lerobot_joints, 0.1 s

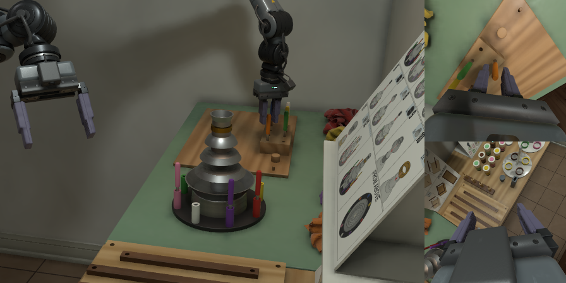R joints -19 58 -22 143 22 -88 61, 371 -336 1197, 56 -32 -77, -50 -87 0, 94. L joints 72 66 -123 82 -40 -1 -111, 368 510 960, 0 0 -100, -63 -77 0, 29. Torso joints 772. Camera 1033 -952 1561, -47 79 -39, 86 52 2
{"right_j1.pos": -18.5, "right_j2.pos": 57.8, "right_j3.pos": -21.8, "right_j4.pos": 143.3, "right_j5.pos": 21.8, "right_j6.pos": -87.6, "right_j7.pos": 61.0, "right_grip.pos": 100, "left_j1.pos": 71.7, "left_j2.pos": 65.5, "left_j3.pos": -123.4, "left_j4.pos": 82.1, "left_j5.pos": -39.5, "left_j6.pos": -1.4, "left_j7.pos": -111.0, "left_grip.pos": 31, "t1.pos": 771.9}

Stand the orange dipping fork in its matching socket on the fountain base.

{"right_j1.pos": -18.5, "right_j2.pos": 57.8, "right_j3.pos": -21.8, "right_j4.pos": 143.3, "right_j5.pos": 21.8, "right_j6.pos": -87.6, "right_j7.pos": 61.0, "right_grip.pos": 100, "left_j1.pos": 71.7, "left_j2.pos": 65.5, "left_j3.pos": -123.4, "left_j4.pos": 82.1, "left_j5.pos": -39.5, "left_j6.pos": -1.4, "left_j7.pos": -111.1, "left_grip.pos": 0, "t1.pos": 771.9}
